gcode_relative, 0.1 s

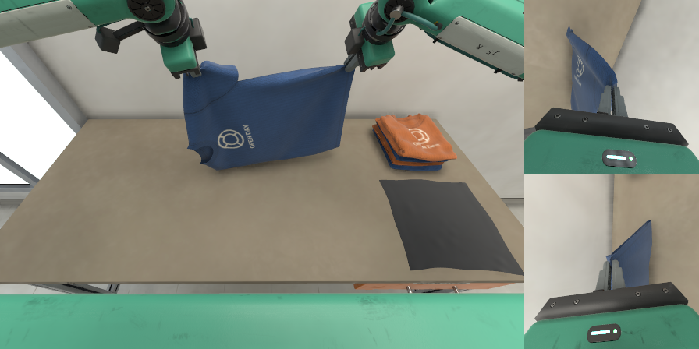R 660 -217 1167, 60 1 -80, -78 -21 -59, 4. L 589 144 1190, 59 1 -81, 79 22 58, 4. Base. Head 0 52. Camera 131 -1 1408, 61 0 -79, 0 -100 0

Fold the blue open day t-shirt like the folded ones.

T1 G91 G1 X-5.8 Y-0.1 Z-5.1 A0.0 B0.0 C0.0 S6.4
T2 G91 G1 X-7.6 Y-0.2 Z-6.5 A-0.2 B0.1 C0.2 S5.9
